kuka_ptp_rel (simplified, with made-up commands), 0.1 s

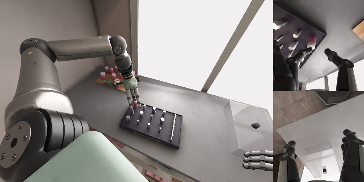R joints 129 48 -124 122 -74 20 69, 453 -253 149, 0 0 -100, 0 100 0, 126, tips 0 -75 145, 23 74 147, 0 74 147, -23 74 147. L joints 120 76 -116 120 -77 9 0, 456 358 118, 14 -16 -98, 71 71 -2, 33, tips 0 26 145, 23 -102 130, 0 -25 146, -23 -102 130. Torso joints 639. Base. Head 40 44. Camera 116 53 590, 55 47 -69, 65 -76 0

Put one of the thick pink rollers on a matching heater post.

R: PTP_REL {A1 -0.03, A2 0.02, A3 -0.01, A4 0.04, A5 0.03, A6 -0.06, A7 0.02}
L: PTP_REL {A1 -0.70, A2 -1.18, A3 -0.68, A4 -5.28, A5 0.60, A6 0.86, A7 -4.15}
L: GRIP(44.5)
L: SET_thumb({thumb_x 0.0, thumb_y 4.0, thumb_z 0.0})
L: SET_middle({middle_x 0.0, middle_y -3.0, middle_z 0.0})
